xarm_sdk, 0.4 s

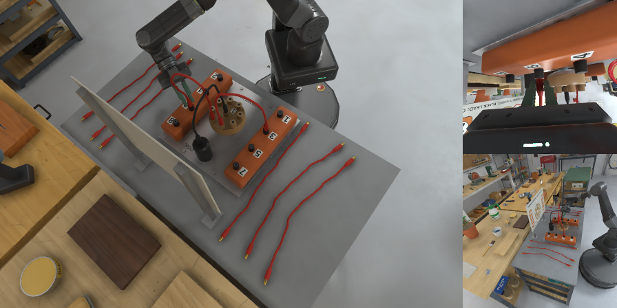R 317 -498 101, 79 30 -53, -36 93 1, 16. Base. Camera 970 -370 981, -43 -2 -90, 17 98 -10
arm.set_servo_cartesian([317.2, -498.2, 101.5, 179.4, 57.9, -159.6])
arm.set_gripper_position(124)
base.move(0.0, 0.0, 0.0)

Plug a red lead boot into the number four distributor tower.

arm.set_servo_cartesian([314.7, -499.6, 102.5, 179.3, 58.1, -159.7])
arm.set_gripper_position(216)
